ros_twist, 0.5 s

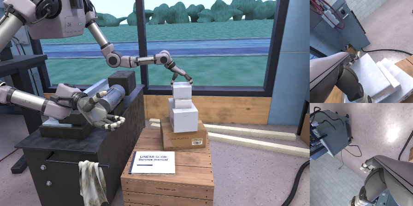R 366 -492 895, 83 -37 42, 33 -28 -90, 88, tips 15 -5 124, 25 98 125, 5 98 126, -15 99 121, -38 95 107. L 609 282 727, -2 1 -100, -100 -7 2, 96, tips 15 7 123, 28 -123 114, 5 -122 117, -18 -122 112, -41 -106 100. Base. Camera 561 -1057 1143, -9 92 -37, 100 8 -4

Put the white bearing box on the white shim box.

right_twist: {linear: {x: 0.000, y: 0.000, z: 0.000}, angular: {x: 0.00, y: 0.00, z: 0.00}}
right_gripper: {position: 0.088}
right_thumb: {thumb_x: 0.000, thumb_y: 0.000, thumb_z: 0.000}
right_index: {index_x: 0.000, index_y: 0.000, index_z: 0.000}
right_middle: {middle_x: 0.000, middle_y: 0.000, middle_z: 0.000}
right_ring: {ring_x: 0.000, ring_y: 0.000, ring_z: 0.000}
right_little: {little_x: 0.000, little_y: 0.000, little_z: 0.000}
left_twist: {linear: {x: 0.000, y: 0.000, z: -0.026}, angular: {x: 0.00, y: 0.00, z: 0.00}}
left_gripper: {position: 0.096}
left_thumb: {thumb_x: 0.000, thumb_y: 0.000, thumb_z: 0.000}
left_index: {index_x: 0.002, index_y: -0.001, index_z: 0.000}
left_middle: {middle_x: 0.000, middle_y: 0.000, middle_z: 0.000}
left_ring: {ring_x: 0.000, ring_y: 0.000, ring_z: 0.000}
left_little: {little_x: 0.000, little_y: 0.000, little_z: 0.000}
cmd_vel: {linear: {x: 0.000, y: 0.000}, angular: {z: 0.000}}
